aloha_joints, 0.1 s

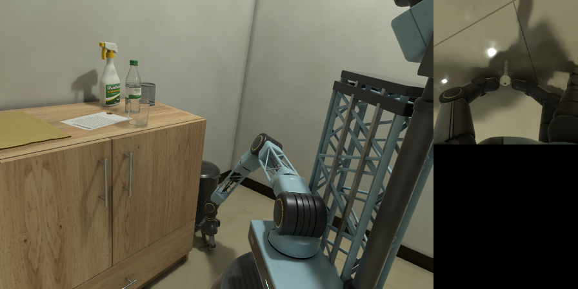R joints 95 82 27 88 -70 29 48, 232 -637 9, 0 -1 -100, 31 -95 1, 22, tips 0 -24 158, 30 124 157, 0 21 160, -30 125 157. Torso joints 13. Camera 470 762 1150, -15 -93 -34, -99 11 12
[1.660, 1.435, 0.471, 1.530, -1.220, 0.500, 0.834, 0.14, 0.000, -0.024, 0.158, 0.030, 0.124, 0.157, 0.000, 0.021, 0.160, -0.030, 0.125, 0.157, 0.013]

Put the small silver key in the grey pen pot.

[1.657, 1.439, 0.467, 1.526, -1.222, 0.495, 0.837, 0.14, 0.000, -0.024, 0.158, 0.030, 0.124, 0.158, 0.000, 0.021, 0.160, -0.030, 0.125, 0.156, 0.013]
